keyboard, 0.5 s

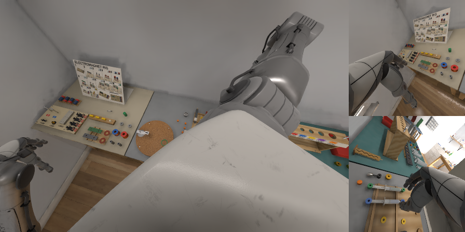R 398 739 373, -1 100 -3, 74 -1 -68, 45, tips 14 20 134, 26 82 136, 7 81 135, -11 43 71. L -478 448 89, 0 100 0, 69 0 -72, 104, tips 9 10 133, 25 -112 135, 6 -113 135, -11 -113 131. Base. Head -44 60. Camera 840, 0 87 50, 100 0 0

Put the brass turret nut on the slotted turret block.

R> d100 f31 i1 q10
